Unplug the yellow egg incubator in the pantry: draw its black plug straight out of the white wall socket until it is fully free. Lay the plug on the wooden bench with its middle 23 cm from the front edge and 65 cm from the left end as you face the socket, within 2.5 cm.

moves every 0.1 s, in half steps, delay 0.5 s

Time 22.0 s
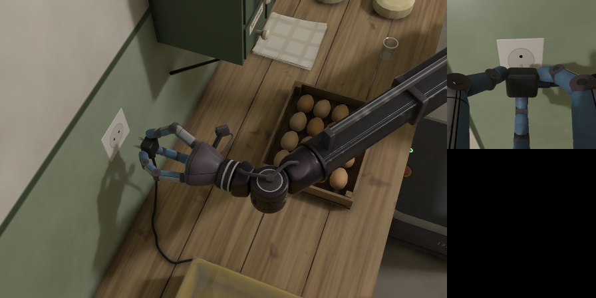C558 R461709386409501542477583449035t500473645i524516646m482511645e538709374

R550522479464526513500
R550526479464526513500
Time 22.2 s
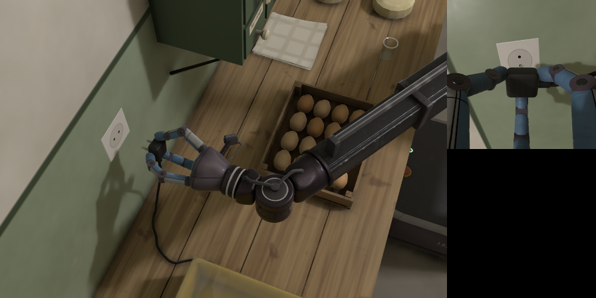C558 R466710384413502548470576442035t500473645i524516646m482511645e540709369

R550528479464526513500
R551532477464526513500
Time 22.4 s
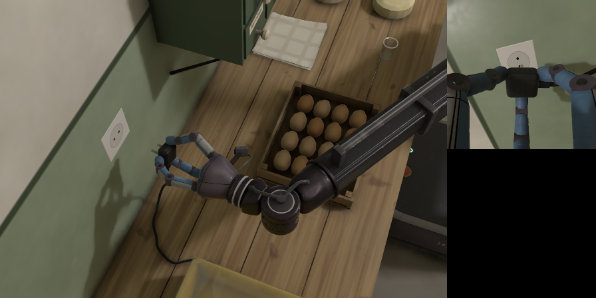C558 R471712382417505555462568437035t500473645i524515646m482511645e542709364

R551534477464526513500
R550534479464526513500
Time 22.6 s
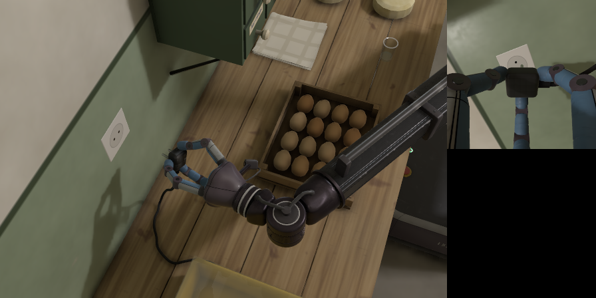C558 R475714380421508561454559433035t500473645i524515646m482511645e543709359

R550536479464524513500
R550538479464524513500
